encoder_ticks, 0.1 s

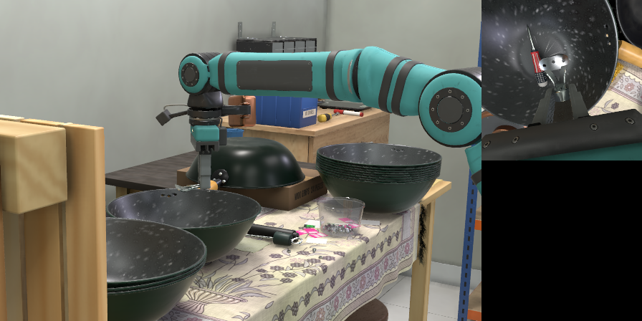R joints -37 32 61 0 87 132, 779 547 141, 0 0 -100, 100 -8 0, 25. Camera -719 845 492, 95 -24 -20, -24 -97 2
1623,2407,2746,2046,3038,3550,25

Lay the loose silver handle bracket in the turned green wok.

1608,2415,2804,2050,2972,3538,0
